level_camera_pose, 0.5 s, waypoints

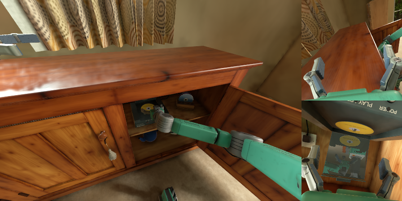R 7 464 506, -28 37 88, -95 0 -30, 116. L -338 50 321, 90 7 42, 42 7 -91, 116. Base. Camera 606, 0 62 78, 100 0 0
R502616376472537588405500470116 L416512330590507542542507409116 B500500500

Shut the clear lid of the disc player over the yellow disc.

R499600384470514594405500470092
